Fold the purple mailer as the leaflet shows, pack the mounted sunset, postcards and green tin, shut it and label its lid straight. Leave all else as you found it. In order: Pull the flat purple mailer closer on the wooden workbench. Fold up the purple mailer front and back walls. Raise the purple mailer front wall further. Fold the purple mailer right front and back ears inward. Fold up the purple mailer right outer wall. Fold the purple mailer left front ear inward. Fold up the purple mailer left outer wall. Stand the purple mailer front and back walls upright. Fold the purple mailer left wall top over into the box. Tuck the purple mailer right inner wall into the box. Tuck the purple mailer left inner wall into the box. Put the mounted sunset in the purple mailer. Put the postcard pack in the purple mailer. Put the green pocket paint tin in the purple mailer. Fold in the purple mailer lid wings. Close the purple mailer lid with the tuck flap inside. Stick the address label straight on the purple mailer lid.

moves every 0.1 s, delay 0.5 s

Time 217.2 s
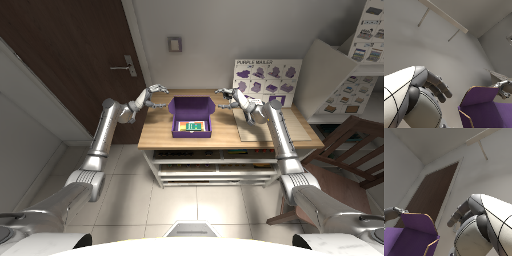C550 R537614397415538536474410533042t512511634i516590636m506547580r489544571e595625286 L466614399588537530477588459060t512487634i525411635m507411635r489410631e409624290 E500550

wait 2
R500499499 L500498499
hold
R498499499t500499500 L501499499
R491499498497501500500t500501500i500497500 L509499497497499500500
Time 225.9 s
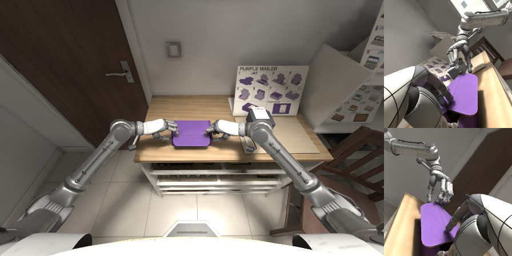C550 R525638353453586517419450530024t514523634i516579636m507547580r489544571e614625266 L476638355548586517419551471039t514477634i524422635m507422636r489421631e389625268 E500550

R500483526500500499500 L502475520496491507500i500499500m500499500r500499500
R500488529500498497500 L502480506495487509500t500503500i500498500m500498500r500497500
R500491528499496495500 L502483494495485510500t500501500i500500499m499500500r500499500
R500494526499494493500 L505485488495485510500t500502500i500498500m500499500r500498500
R500496524499493492500 L509488488495486509500t500498500i500502500m500502500r500502500e518506510
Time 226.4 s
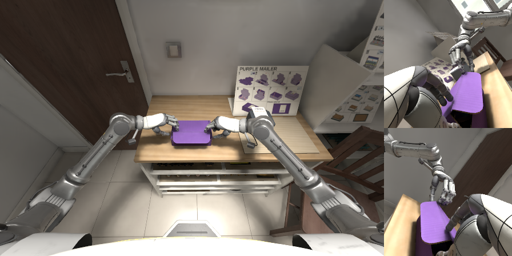C550 R525631357453587517419450530024t514523634i516579636m507547580r489544571e615621273 L477629363546587517418549470041t514478634i524421636m507421636r489421631e389621278 E500550

R500496523499493491500 L511492491496489507500
R499497521499493491500 L512496493497493505500t501497500
R499498520499492491500 L511498494498495504500t501497500i500503500m500503500r500504500
R498498519499492491500 L511499495498495504500t501491498i500505499m500503499r500506500
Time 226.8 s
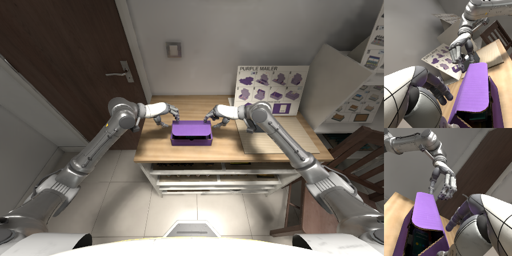C550 R525628368456589514416454528024t514523634i516579636m507547580r489544571e613616284 L477623365533593517420537453044t514479634i524419636m507419636r489418631e391619282 E500550

R496498519498493491500 L511499496498496503500t500498500i500502500m500502500r500501500
R493501519498493492500 L511499496498497502500t500497500i500503500m500504500r500502500
R486505518499494493500 L510500496498497502500t500498500i500504500m500505500r500504500
R478509515500496494500 L510500497499497502500t501496500i500505500m500505500
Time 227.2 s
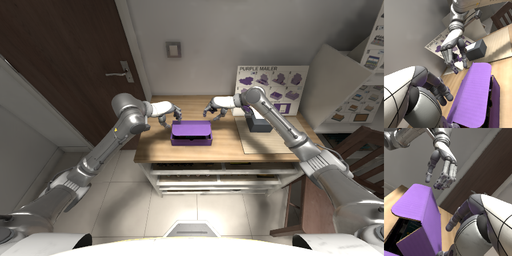C550 R526627378466594508408465519024t514523634i516579636m507547580r489544571e609607299 L480619361520597515426525438041t514478634i524421636m507421636r489420631e397621286 E500550

R473512510 L511500497499498502500t501496500i500505500m500505500r500505500
R471514506 L510500497498498502500i500504500m500505500r500505500
R472516505 L511501496498498501500t500497500i500505500m500505500r500505500
R472516504 L511501497499498501500t500497500i500505500m500505500r500506500
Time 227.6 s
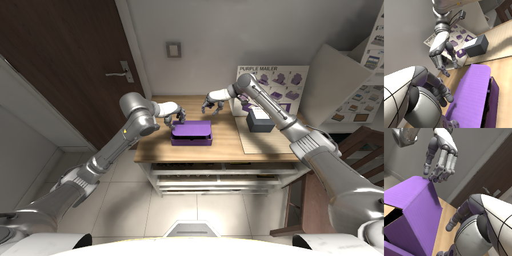C550 R524627387478597502403477508024t514523634i516579636m507547580r489544571e601598311 L485619359514598513429519432033t515473634i524424635m507424635r489423632e403622289 E500550

R473519501 L510500498499497502500t501497500i500505500m500505500r500505500
R475521499 L510500497498497502500t501496500i500505500m500505500r500505500
R478524497 L511500497499498502500i500505500m500505500r500504500
R483524495 L510500497499498501500t501496500m500503500
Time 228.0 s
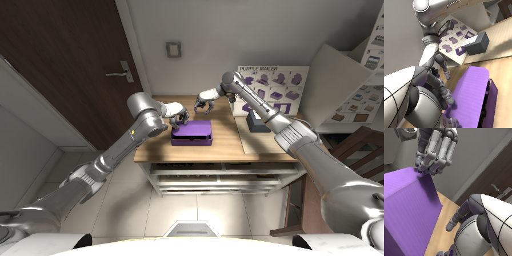C550 R514633392483598500402483504024t514523634i516579636m507547580r489544571e589596318 L490620358511599511431516429022t515469634i524431635m507431635r489430632e408623292 E500550

R491514496 L506500497t501496500
R497504498
L501499499500500501500t500493498i500505498m500503499
Lt501485495i499509497m500505498
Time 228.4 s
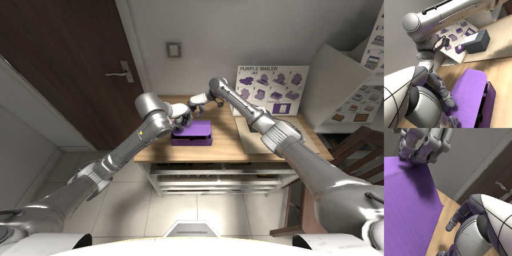C550 R502642394483598500402483504024t514523634i516579636m507547580r489544571e579598320 L494620357508599509434512426012t516465634i524437635m507437635r489437632e413623294 E500550

L500499499t500500501i500499500m500499500
Lt500498500i500501500m500499500
Lt499504502i500497501m500497501
hold
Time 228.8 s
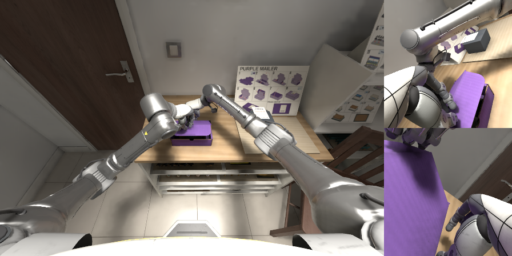C550 R497649393483598501402483505024t514523634i516579636m507547580r489544571e574601319 L497621357507599508435511425004t517460634i524440635m507440635r489439632e416623295 E500550

R501498498
hold
hold
hold
L501500499502500498500t500503500i500497500m500497500r500498500
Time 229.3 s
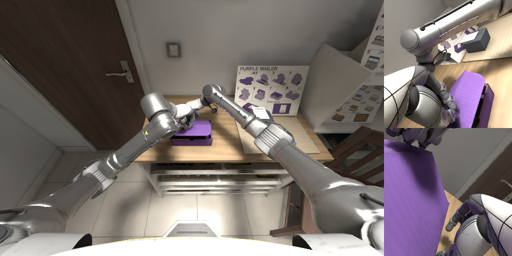C550 R497649393483598501402483505024t514523634i516579636m507547580r489544571e574601319 L497621357506599508435510425000t518456634i525443635m507441635r489439632e416623296 E500550

R500499498 L501500499503500497500t500501500i500498500m500499500r500499500
L501500498504500497500t499504500i500496500m500496500r500496500
R501500498 L501501498504500497500t500501500i500499500m500499500r500499500
L502501498504500496500t499504500i500496500m500496500r500496500
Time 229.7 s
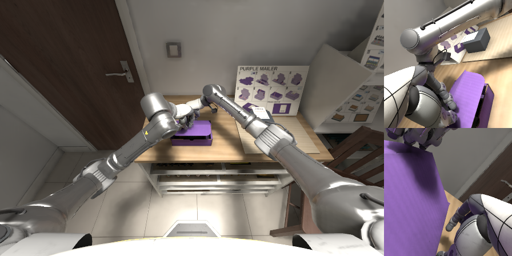C550 R498649393483598501402483505024t514523634i516579636m507547580r489544571e575601319 L497621357506599508435510425002t517459635i524440635m507440635r489439632e416623296 E500550

R500499498 L502501498504500496500t500501500i500499500m500499500r500499500
R500499498 L502501498504500497500t499504500i500496500m500496500r500496500
L502501498504500497500t500501500i500499500m500499500r500499500
R500499498 L502501498504500497500t499504500i500496500m500496500r500496500
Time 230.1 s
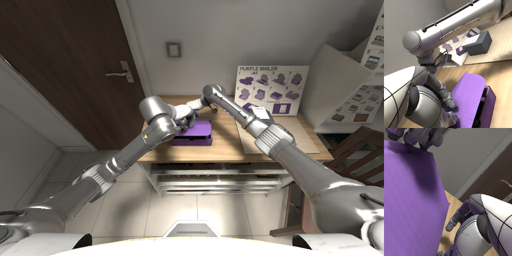C550 R498649393483598501402483505024t514523634i516579636m507547580r489544571e575601319 L497621357510599512436516425008t517461635i524437635m507437635r489437632e415625293 E500550

R500499497 L501501498504500497500t500501500i500499500m500499500r500499500
L501501498504500496500t499504500i500496500m500496500r500496500
R501499498500499500500 L502501498504500496500t500501500i500499500m500499500r500499500
R500499498 L502501498504500497500t499504499i500496500m500496500r500496500
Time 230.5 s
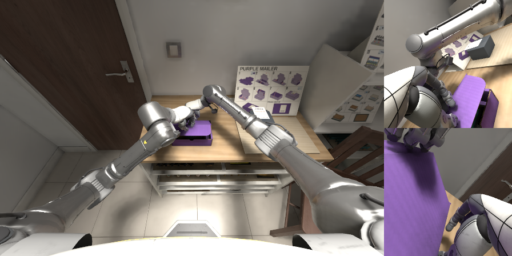C550 R498649392483598501402483505024t514523634i516579636m507547580r489544571e575601319 L498622357516597518437524426014t516464635i524434635m507434635r489434632e415627289 E500550

R500500498 L501501498504499497500t500501499i500499500m500499500r500499500
L502501499504499497500t499505500i500496500m500496500r500496500
R501499498 L502501499504500497500t499503500i500499500m500498500r500499500
R501499498 L502502498505500496500t499507500i500495500m500495500r500496500
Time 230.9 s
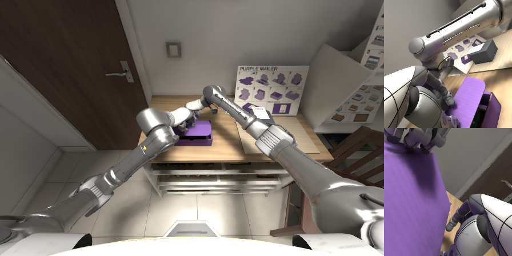C550 R498649392483598501402483504024t514523634i516579636m507547580r489544571e575601318 L499622357521595524438532428020t516467635i525431635m507431635r489430632e414630284 E500550

L501502498505500496500t499504500i500499500m500499500r500499500
R500499498 L501502498504500497500t499507500i500496500m500496500r500496500
R500499498 L501501499504500497500t499505500m500498500
R500500498 L502502499504500497500t499508500i500495500m500495500r500494500
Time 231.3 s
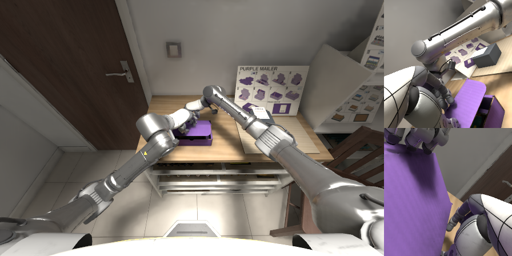C550 R498649392483598501402483504024t514523634i516579636m507547580r489544571e575602318 L500623357525592529440538430026t515470634i525428635m507428635r489427632e414633279 E500550

L502501499504500497500t499505500i500498500m500498500r500498500
R500500498 L502502498504500496500t499507500i500495500m500495500r500496500
L501501498504500496500i500497500m500498500
R501499498 L502501498504500496500t499507500i500494500m500495500r500495500
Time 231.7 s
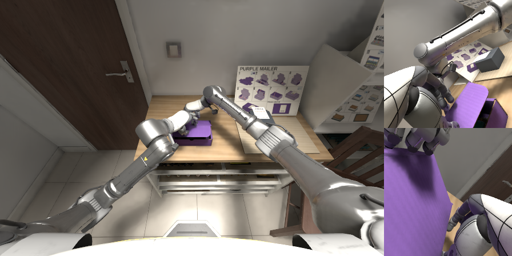C550 R498649391483598501402483504024t514523634i516579636m507547580r489544571e576602318 L500623357529589535442546432035t514476634i525425635m507424635r489424632e414635274 E500550

R501499498 L502503499504500496500t499509500i500493500m500493500r500493500
L500508498505500496500t498512499i500491500m500490500r500490500
L499514497506500496500t498513499i500490500m500490500r500490500
R500499498 L498517497507500495500t498511499
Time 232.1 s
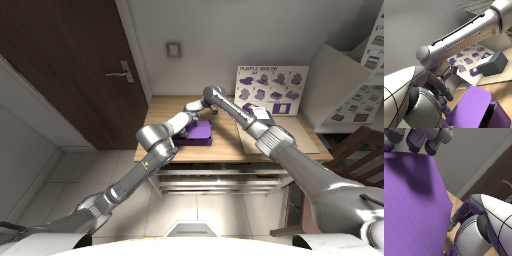C550 R498650391483598501402483504024t514523634i516579636m507547580r489544571e576602318 L501624357534585540445553435047t513482634i525420635m507420635r488419632e415637269 E500550

L498515498506500495500
L499503503t500502500
L500491508t500499501
L500485511t500497501
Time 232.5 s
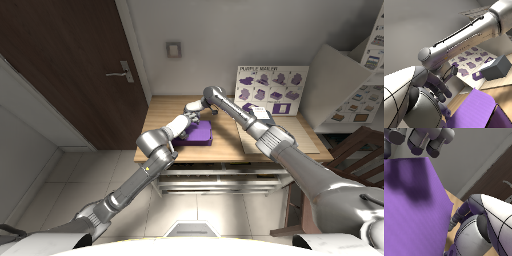C550 R498650391483598501402483504024t514523634i516579636m507547580r489544571e576602318 L502626356539580546448560439065t512492633i525411635m507411635r488410632e415639262 E500550

L500485511499500501500t500498501i500501500
L500490509t501493501
L500494508498500502500m500501500r500501500
L501496508498500502500
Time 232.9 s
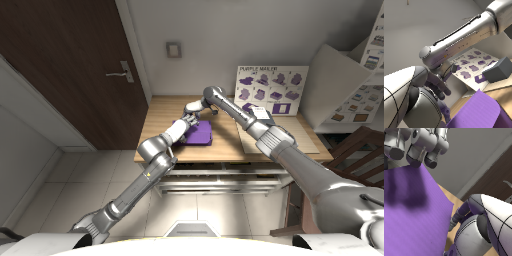C550 R498650391483598501402483504024t514523634i516579636m507547580r489544571e576602318 L501630357543575551452566443079t510501633i525406635m507406635r488406632e416641255 E500550

L501497507498500502500
L501499504
Rt500501499 Lt501495500
Lt501495500
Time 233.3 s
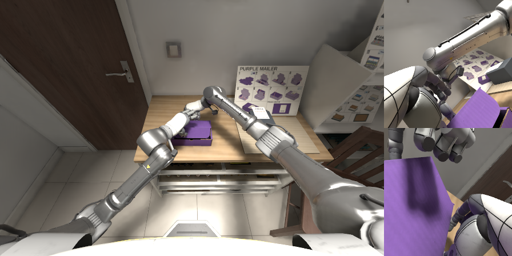C550 R498650391483598500402483504024t514523634i516579636m507547580r489544571e576602318 L501625362541577549451564441077t510499634i525406635m507406635r488406632e416639264 E500550

Lt501494500
Lt501493500i500501500m500501500r500501500
L501504500497501503500i500503500m500502500r500502500
L501510499493501507500t501493501i500504500m500503500r500503500
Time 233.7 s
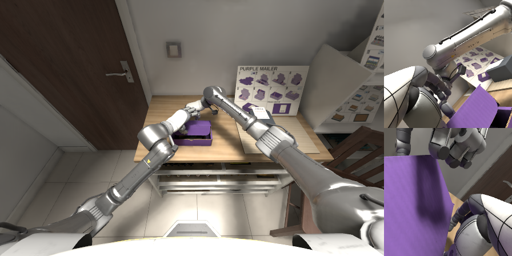C550 R498650391483598500402483504024t514522634i516579636m507547580r489544571e576602318 L502624364540579547450561439076t511498634i525406635m507407635r488406632e416638267 E500550

Rt500500501 L501514499491501508500t501493501i500504500m500503500r500503500
L501515498491501508500t501494500m500503500r500503500
L501516497492501507500t500496500m500501500r500504500
Ri500499499 L501517497492501507500t500493500i500503500m500501500r500505500
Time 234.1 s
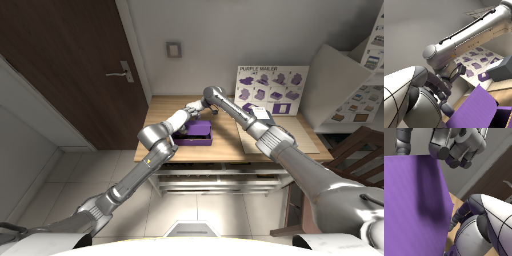C550 R498650391483598500402483504024t514523633i516579636m507547580r489544571e576602318 L502625364539580546449561439073t511496633i525407635m507407635r488407632e416638267 E500550

L502515496491500508500t500494500
L502512496490500509500t500494500
L498507497488501510500t500498500i500498500r500497500
L491503500488501511500
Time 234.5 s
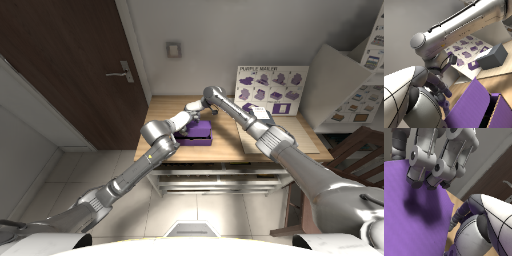C550 R498650391483598500402483504024t514523634i516579636m507547580r489544571e576602318 L501631363530589535442546432064t512491634i525411635m507411635r488410632e414635274 E500550

Ri500501501 L487502500488500511500
L487501499487500511500
L490501497488500511500i500504500
L493503493489500510500i500504500
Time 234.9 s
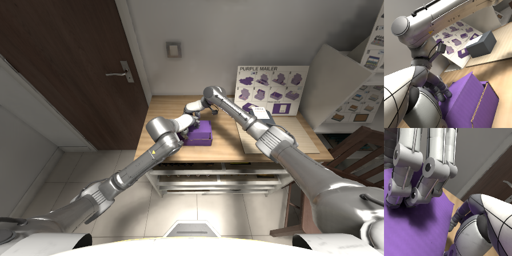C550 R498650391483598500402483504024t514523634i516578635m507547580r489544571e576602318 L502637361519596522438529427059t512487634i525413635m507411635r489415632e415633279 E500550

L497507491492500507500i500504500
L500510490496500504500i500505500
L500508492498500502500
L500503496
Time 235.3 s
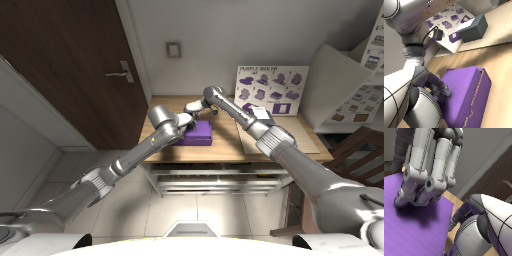C550 R498650391483598500402483504024t514523634i516579636m507547580r489544571e576602318 L496638360503600504435505424060t512487634i525409635m507411635r488411632e414626290 E500550

Rt500500499 Li500499500
Li500498500
R500498499
R505482502t500499500 L500495499m500501501
